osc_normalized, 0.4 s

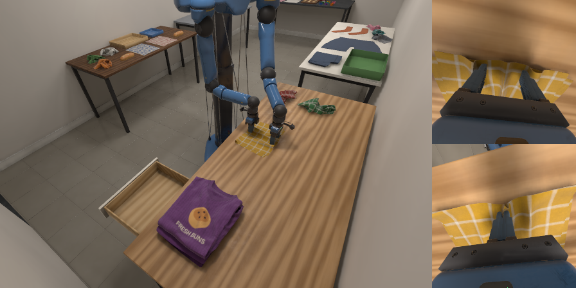R 391 -55 822, 0 0 -100, -48 88 0, 2. L 545 29 819, 0 0 -100, 48 -88 0, 72. Base. Camera 1343 -763 1798, -66 31 -68, 45 89 -4

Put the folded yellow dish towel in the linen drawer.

[0.000, 0.000, 0.000, 0.000, 0.000, 0.000, 0.99, -0.056, -0.035, 0.033, 0.000, 0.000, 0.000, -0.99, 0.000, 0.000, 0.000]
